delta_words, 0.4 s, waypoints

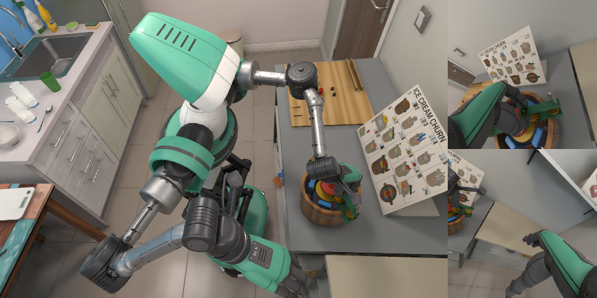R 22 573 126, 0 100 0, 94 0 -33, 96, tips 15 -12 123, 21 106 124, 4 106 125, -13 107 122, -28 104 102. L 286 792 389, 3 100 -6, -88 0 -47, 22, tips 15 -26 124, 24 -63 126, 6 -64 125, -10 -43 56, -22 -42 51. Base. Camera 1004, -10 80 60, 99 13 0

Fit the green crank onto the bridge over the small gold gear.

R right 0t500500500 L down 7 close 15t501480494i498510497m500508497r500500500l500500500 B500500500
